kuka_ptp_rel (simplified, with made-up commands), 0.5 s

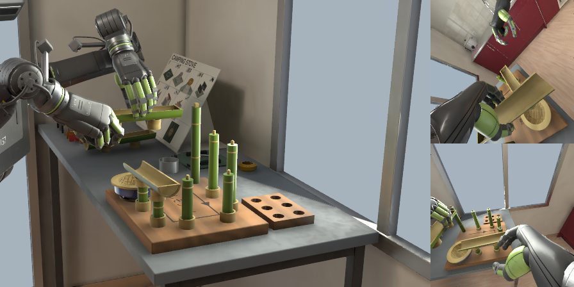R joints 37 74 3 121 103 -79 52, 384 -258 246, -4 64 -77, 100 6 0, 34, tips 15 22 125, 24 71 126, 6 71 126, -10 40 66, -21 39 59. L joints 105 30 -68 112 89 -81 21, 406 10 244, 17 10 -98, -47 88 0, 46, tips 15 -14 124, 21 -75 125, 4 -76 126, -13 -74 122, -28 -71 109. Torso joints 251. Base. Camera 699 -1471 582, -6 96 -27, 100 7 2

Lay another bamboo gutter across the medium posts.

R: PTP_REL {A1 0.41, A2 0.02, A3 -0.28, A4 -0.02, A5 0.04, A6 -0.07, A7 0.11}
L: PTP_REL {A1 -0.68, A2 -16.69, A3 -4.13, A4 -28.00, A5 -3.89, A6 4.53, A7 -12.06}
L: GRIP(31.6)
L: SET_thumb({thumb_x 1.0, thumb_y 0.1, thumb_z 0.2})
L: SET_ring({ring_x -0.1, ring_y 1.0, ring_z 0.1})
